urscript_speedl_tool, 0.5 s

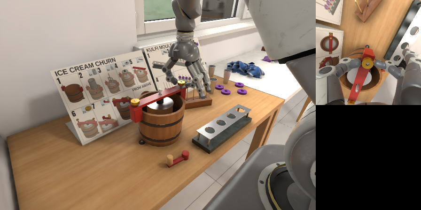R 93 315 667, 0 100 0, 83 0 -56, 35, tips 0 -32 158, 30 101 173, 0 27 160, -30 102 173. Camera 503, 0 52 85, 100 1 0

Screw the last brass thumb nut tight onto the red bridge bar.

speedl(in_tool([0.003, -0.002, 0.000, -0.01, 0.00, -2.08]), a=5)
rq_move(195)
set_thumb([0.000, 0.006, -0.001])
set_index([0.000, 0.026, -0.020])
set_middle([0.000, 0.000, 0.000])
set_ring([0.000, 0.024, -0.019])
